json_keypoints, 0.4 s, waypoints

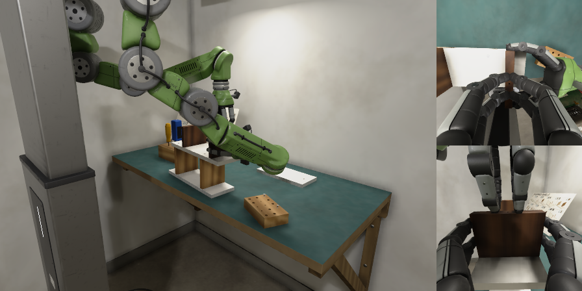R 431 -106 216, 10 99 1, 100 -10 0, 113, tips 19 -67 148, 18 63 148, -18 63 148, -18 -66 147. L 429 -99 266, 3 -2 -100, -10 -100 2, 0, tips 18 6 146, 18 -6 145, -18 -5 145, -18 7 145. Base. Camera -304 -826 503, 67 69 -28, 71 -70 0
{"right": {"points": [418.7, -225.0, 215.7, 364.4, -98.9, 216.2, 496.9, -112.2, 216.7], "thumb": [19.5, -66.7, 147.9], "index": [18.4, 62.5, 147.5], "middle": [-18.4, 62.6, 147.6], "ring": [-18.4, -66.1, 146.9]}, "left": {"points": [425.5, -96.5, 386.0, 427.7, -108.8, 266.2, 429.6, -88.9, 265.9], "thumb": [18.2, 6.4, 146.3], "index": [18.4, -5.5, 145.5], "middle": [-18.4, -4.7, 144.6], "ring": [-18.4, 7.0, 144.6]}, "base": [0.0, 0.0, 0.000]}

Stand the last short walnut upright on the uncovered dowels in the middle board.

{"right": {"points": [418.7, -223.3, 205.7, 370.8, -98.4, 205.1, 488.6, -109.3, 203.8], "thumb": [18.3, -27.7, 149.6], "index": [18.4, -3.8, 136.3], "middle": [-18.4, -3.6, 137.3], "ring": [-18.4, 3.9, 136.6]}, "left": {"points": [427.7, -94.7, 358.2, 426.1, -103.9, 238.2, 427.9, -84.0, 238.3], "thumb": [18.2, -1.1, 143.6], "index": [18.4, 4.5, 142.5], "middle": [-18.4, 3.3, 142.7], "ring": [-18.4, 0.4, 142.4]}, "base": [-0.5, 0.2, 0.000]}
